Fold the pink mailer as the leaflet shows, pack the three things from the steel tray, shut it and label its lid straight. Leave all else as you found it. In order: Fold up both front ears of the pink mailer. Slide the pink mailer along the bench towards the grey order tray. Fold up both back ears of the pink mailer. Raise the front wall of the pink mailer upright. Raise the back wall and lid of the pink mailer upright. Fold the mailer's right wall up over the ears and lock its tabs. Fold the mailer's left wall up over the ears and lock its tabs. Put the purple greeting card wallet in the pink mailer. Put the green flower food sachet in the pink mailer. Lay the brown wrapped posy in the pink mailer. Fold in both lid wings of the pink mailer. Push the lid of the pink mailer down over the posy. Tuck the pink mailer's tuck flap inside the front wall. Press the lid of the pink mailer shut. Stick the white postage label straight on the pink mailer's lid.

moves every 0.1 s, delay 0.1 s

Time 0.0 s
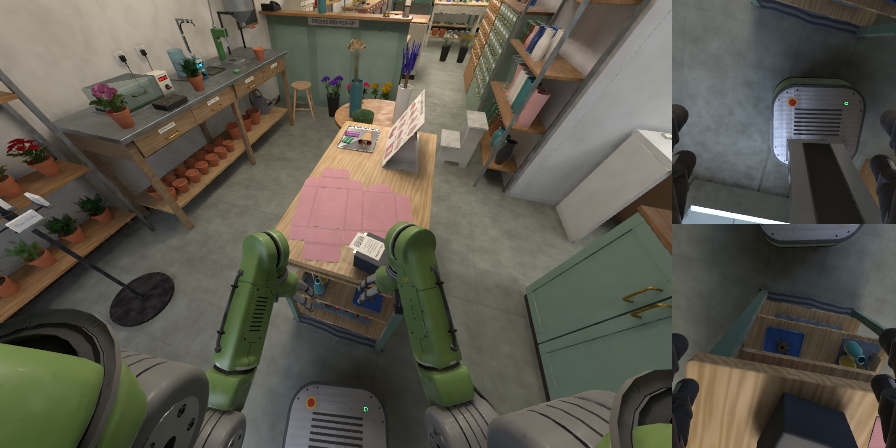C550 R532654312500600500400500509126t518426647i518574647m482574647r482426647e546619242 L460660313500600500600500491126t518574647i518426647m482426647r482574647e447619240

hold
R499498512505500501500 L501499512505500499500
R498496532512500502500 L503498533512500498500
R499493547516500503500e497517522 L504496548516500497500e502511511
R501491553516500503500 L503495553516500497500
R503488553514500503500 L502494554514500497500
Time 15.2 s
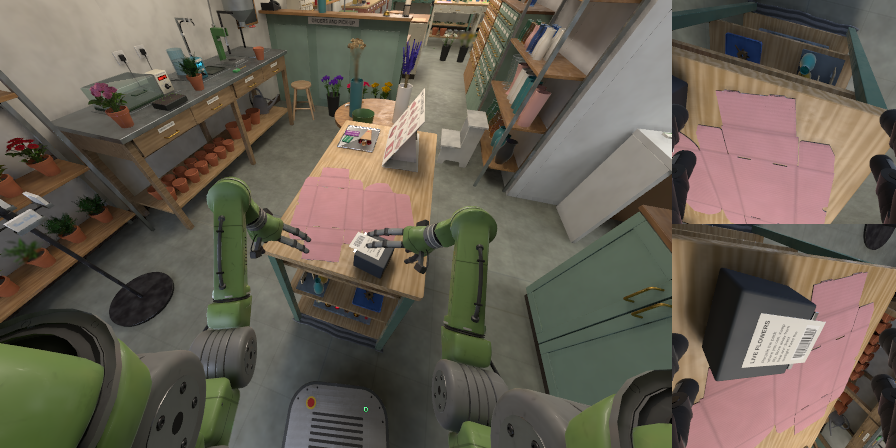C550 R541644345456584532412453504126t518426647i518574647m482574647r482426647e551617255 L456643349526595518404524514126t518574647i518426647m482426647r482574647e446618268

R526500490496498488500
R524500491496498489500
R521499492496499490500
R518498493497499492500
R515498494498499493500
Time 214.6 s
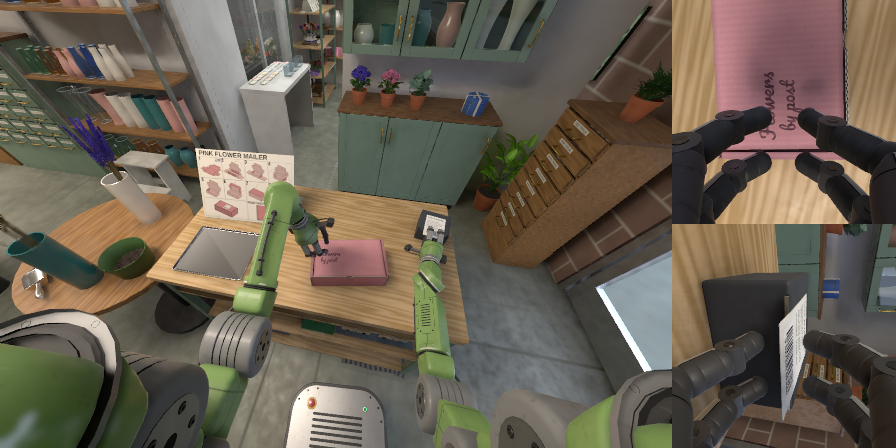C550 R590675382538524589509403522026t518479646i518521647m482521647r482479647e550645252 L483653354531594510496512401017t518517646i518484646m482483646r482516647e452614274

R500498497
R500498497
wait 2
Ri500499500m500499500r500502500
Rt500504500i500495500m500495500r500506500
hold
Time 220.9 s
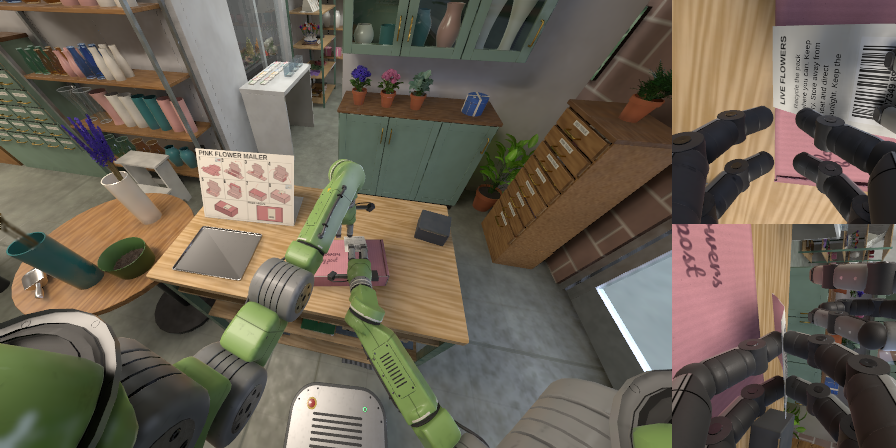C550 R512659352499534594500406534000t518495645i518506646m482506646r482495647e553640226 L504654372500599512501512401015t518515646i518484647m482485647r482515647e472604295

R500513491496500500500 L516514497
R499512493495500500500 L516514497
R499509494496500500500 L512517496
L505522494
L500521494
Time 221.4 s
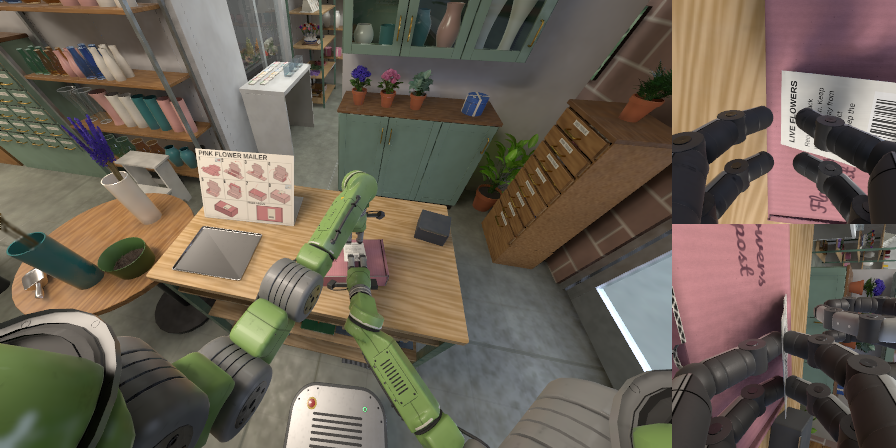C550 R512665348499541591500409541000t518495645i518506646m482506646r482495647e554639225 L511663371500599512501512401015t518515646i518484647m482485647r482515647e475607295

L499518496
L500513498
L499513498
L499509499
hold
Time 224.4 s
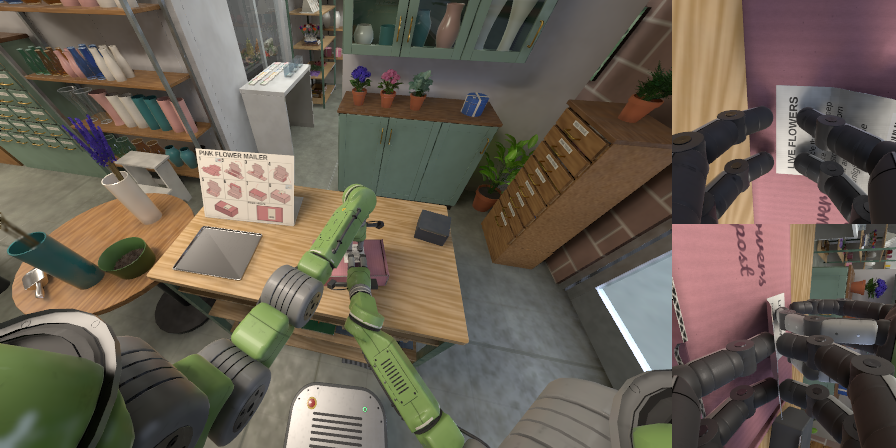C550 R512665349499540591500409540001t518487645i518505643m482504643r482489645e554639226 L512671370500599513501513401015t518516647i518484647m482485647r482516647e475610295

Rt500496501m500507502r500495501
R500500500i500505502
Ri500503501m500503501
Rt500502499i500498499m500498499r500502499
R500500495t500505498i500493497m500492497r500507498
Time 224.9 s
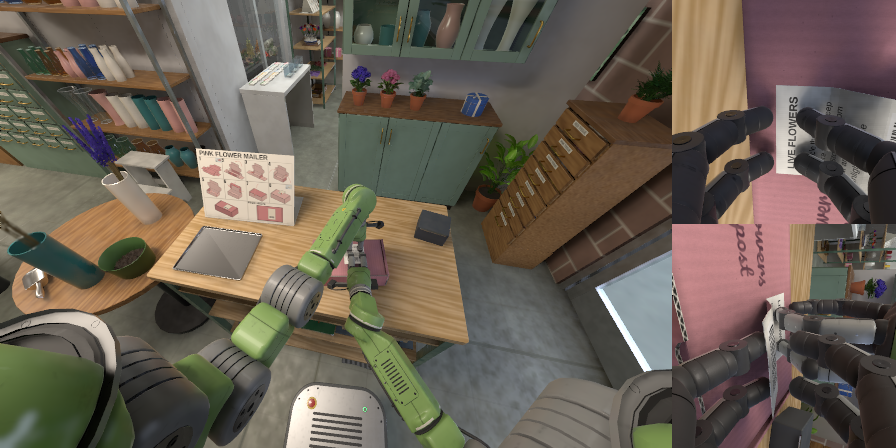C550 R512664349499540591500409540013t518483646i518512646m482511645r482484646e554639226 L512671370500599513501513401015t518516647i518484647m482485647r482516647e475610295

R500500483t500507498i500490496m500490496r500510497
R500499473 Lr500503502
R500497467i500496499m500497499r500508497 Lt501500501
R500500468t500504499i500501501m500501501r500506498 Lt501498500i500501500r500498500
R502509474t500502500i500503502m500502502r500503499 Lt500494498i500506498m500506498r500492497
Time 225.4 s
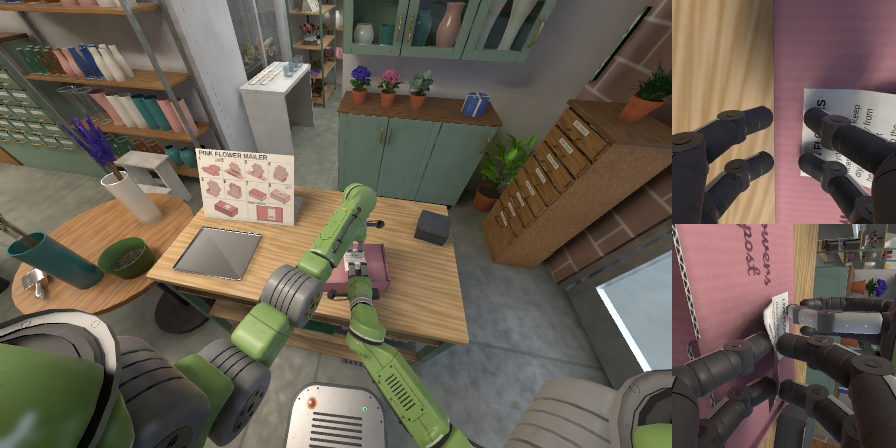C550 R512665338499540591500409540000t518488644i518503642m482503642r482490645e561637219 L512671370501599512501512401017t519518647i518484647m482485647r482517647e475610295

R504522484t500495502i500513504m500513504r500493502 Lt500492497i500511496m500510496r500488495
R505531493 Lt500495498i500507497m500507497r500492497
R503524499 Lt500502502i500495502m500495502r500504502
Lt500506503i500492503r500508503
Lt500507504
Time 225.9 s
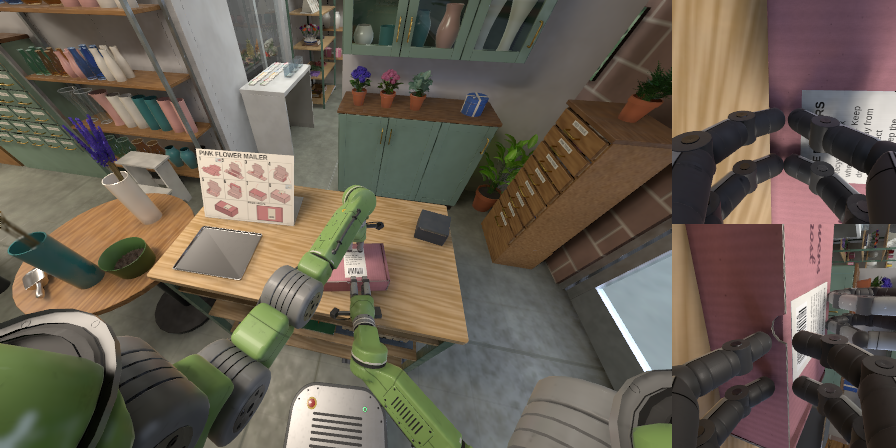C550 R514675332499540592500408540015t518484646i518515646m482515646r482484646e564638217 L512672370501599513501513401006t519511645i518489645m482489645r482510645e474610295

R500500499 Lt500507503r500507502
R500500499
L498506498t500507503r500506502
L499500500500500500500t500508503r500507502
hold
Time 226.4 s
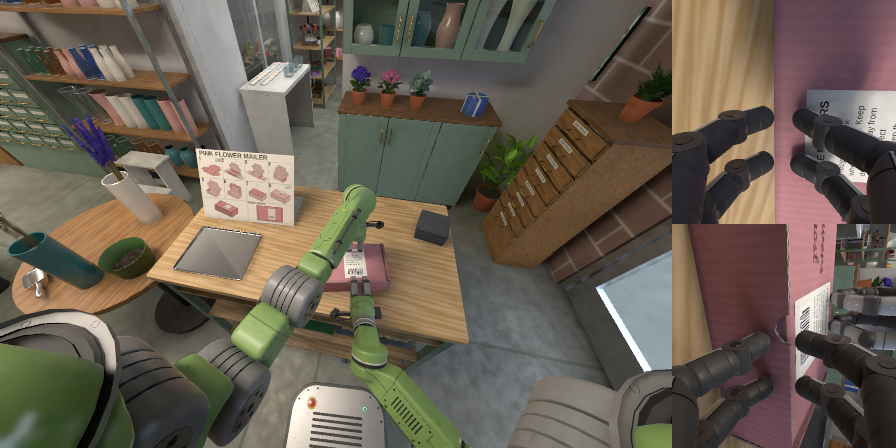C550 R514675332499541591500409541016t518484646i518516646m482516646r482484646e564638217 L512671371501599513501513401013t519514646i518485647m482485647r482515646e474610295

Lt500507503r500505502
hold
hold
R500501499 L499503497t500505501r500502501
R499504499 L499507496499500501500t500505501
R499507500 L498511496r500501501
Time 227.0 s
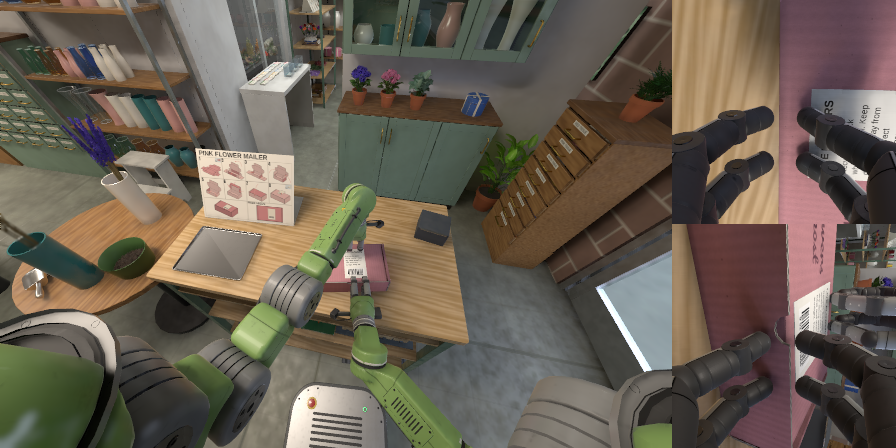C550 R514676332499541591500409541016t518484646i518516646m482516646r482483646e564638217 L512671371501599513501513401015t518516647i518485647m482485647r482517647e475610295

R501513501 L498511496t500505501
R503518503 Lr500502501
R503515507
R503511511m500493498 Lt500508503
R502509511i500492499m500490498r500497502 Lt500510504r500506503
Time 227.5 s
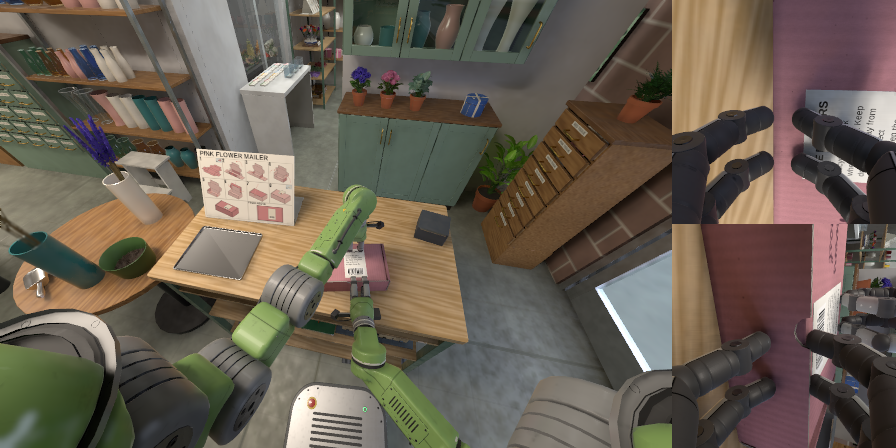C549 R515680334499539592500408539023t518484646i518523647m482524648r482486645e563640219 L512672371500599513501513401011t519512645i518485647m482485647r482512645e475610297

R502509509t500501500i500494499m500491498r500498502 L498509500t499512504r500507503
Rt500508497i500484495m500482494r500509498 Lt499512504r500508503
Rt500515493i500475490m500473489r500519492 Lt500513504r500509503
Rt500519491i500470487m500468485r500523489 L498509499t500513504
Ri500469487m500467486r500524489 L499509493t500513504r500510503
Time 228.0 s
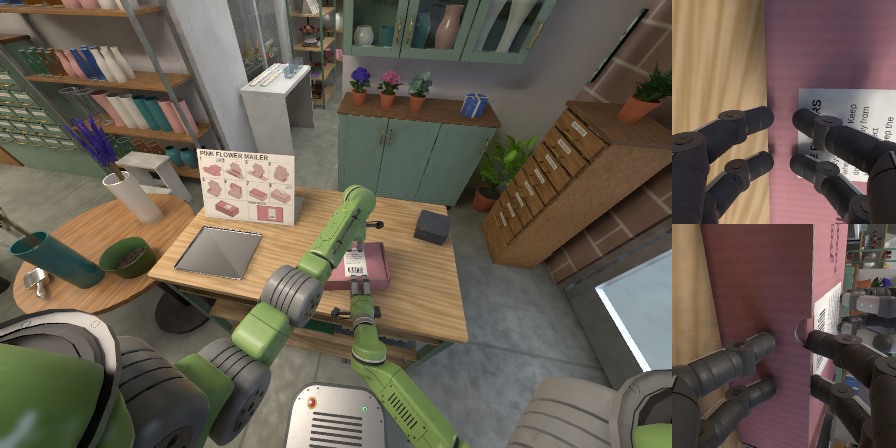C549 R515679335499539592500408539016t518490643i518522646m482523647r482490643e562640219 L512671371501599513501513401013t518514646i518485647m482485647r482513646e475611297

Rt500514494i500468486m500466484r500522490 L499508487t500513504
Rm500466484r500513494 L499508482t500512504r500510503
Rt500513494i500469486m500468485r500506498 L499509481
Rt500512495i500471488m500470486r500504499 L499509481
Rt500510496i500473489m500471488r500502500 L498509481t500509503
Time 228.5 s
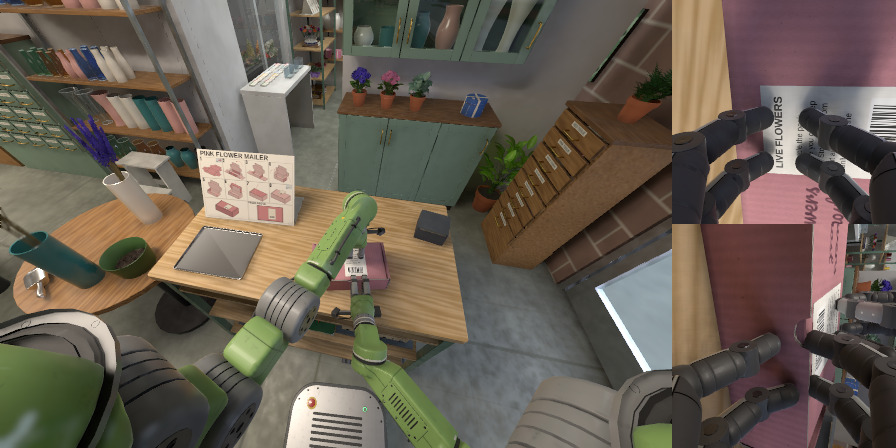C549 R515679335498539592500408539015t518490643i518522646m482522647r482503637e562640219 L512671363501599513501513401017t518518647i518485647m482485647r482517647e472613289

Ri500474490m500472489r500501501 L498509481t500508503r500506502
Rt500509497i500475490m500473489 L499509481r500505502
L500509481t500507502
Ri500476491m500474490r500500502 L499508482t500507502r500504502
Rt500508497m500475490 L499508489t500506501
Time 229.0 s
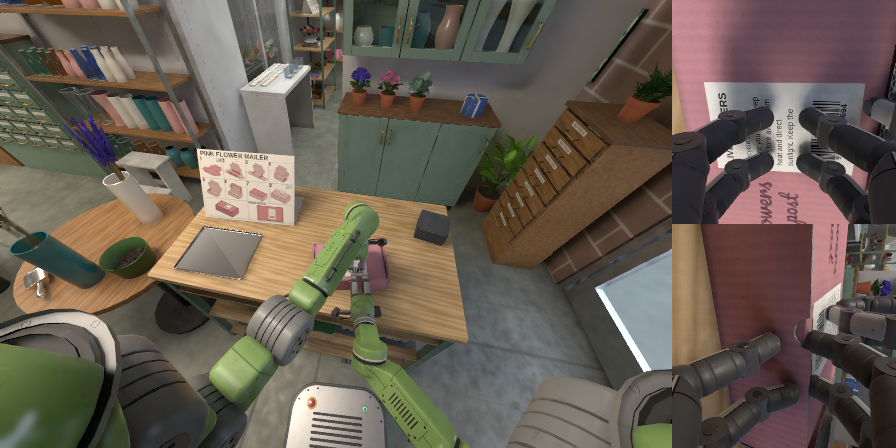C549 R515679335498539592500408539015t518490643i518522646m482522647r482503637e562640219 L512671352501599513501513401017t518518648i518485647m482485647r482517647e470616281

Ri500477491r500499502 Lr500504501
Rt500507498i500478492m500476491r500498503 Lt500505501r500504501
Rm500477491 Lt500504501
R501509506t500506498i500479492r500497503 L499507501
R501505502t500499500i500487496m500485495r500489506 L499507500499500501500t501504502
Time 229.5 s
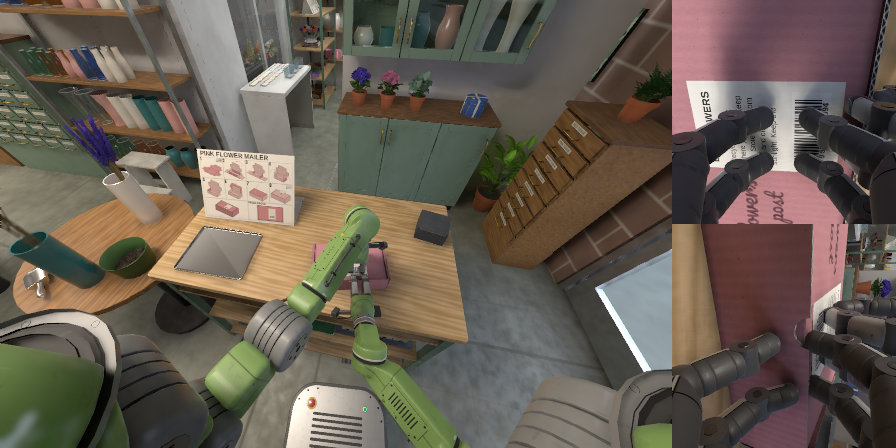C549 R515679335498540592500408540015t518490643i518522646m482522647r482503637e562640219 L512672351500599513501513401016t518517647i518485647m482485647r482516647e469616280

R501500497t500485503i500502500m500501499r500474509 L499507499t501503502
R502496490t500476503i500513500m500512499r500464509
R505492482499500500500t500478503i500516501m500515500r500463508 L499506497t500502501r500504501
R516483479497500500500t500488501i500513500m500513500r500480502 L500503494500499501500r500503501
R527476481494500500500t500496500i500505500m500505500r500493500e511483470 L502500492t500501501r500503501
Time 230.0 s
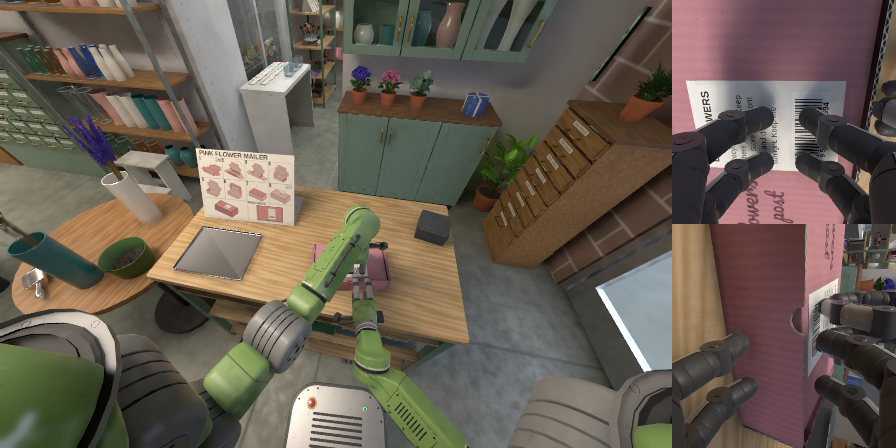C550 R518675327499543590500410543052t518466647i518534647m482534647r482466647e568636212 L512671349500599512501512401015t518516647i518485647m482485647r482517647e469615278

R535470483492500500500e501484462 L502499489500499500500r500503501
R538467484492500499500e487488458 L500501488500499500500e498501495
R539466484492500499500 L499505492r500499500e498504494
R536468485492499500500 L499508496t501500500r500498500
R521481492495499500500 L499509498t500502500r500499500
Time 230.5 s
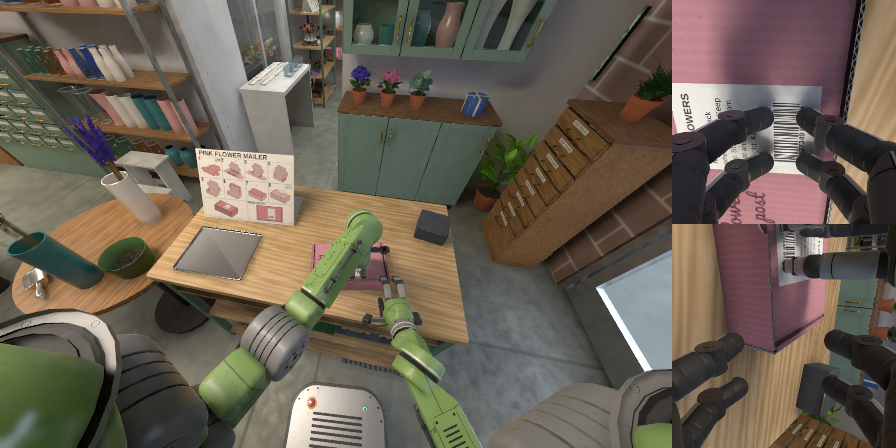C550 R538659319498556583499417556054t518465647i518536647m482536647r482465647e557625192 L513673346500599512502512401014t519515647i518485647m482485647r482516647e468617276

R506494498
hold
Re502522503
Re502522502 L498507500
Lt500505502
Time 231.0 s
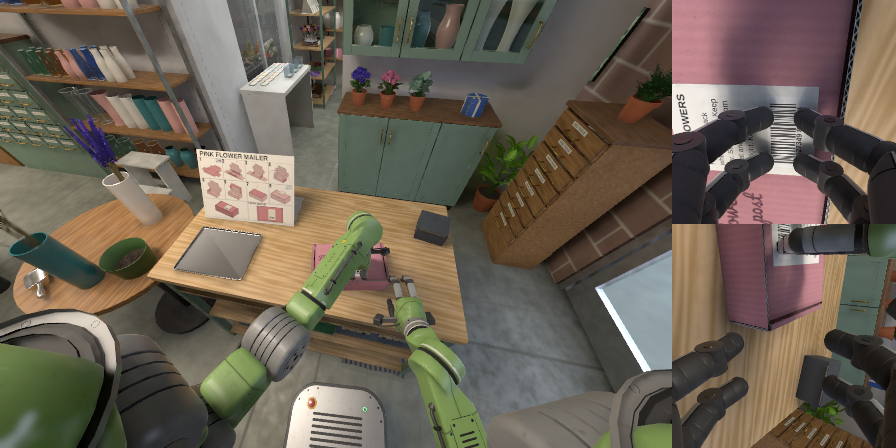C550 R540657318498557582499418557054t518465647i518536647m482536647r482465647e555624191 L513673345500599512502512401013t519514646i518485647m482485647r482515646e468617276

R499501502 Lr500502502
R498502503
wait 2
Lt500506503
Lr500502502
L498506499t500509502i500497500m500497500r500505502
L498499499t500515502i500492500m500491500r500511502
